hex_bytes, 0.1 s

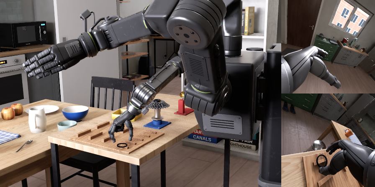R -87 530 1458, 0 100 0, -100 0 -10, 51, tips 13 7 104, 20 71 105, 5 71 105, -8 33 55, -18 33 50. L -259 143 969, -83 45 34, 37 0 93, 81, tips 13 10 103, 18 -89 104, 3 -89 105, -11 -90 102, -24 -88 86. Base. Camera 567, -1 23 97, 100 3 0

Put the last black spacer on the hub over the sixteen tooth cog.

8018028428008008005D7800800800800800800800800800800800800800800800800800800800800800000800800800800800800800800800800800800800800800800800800
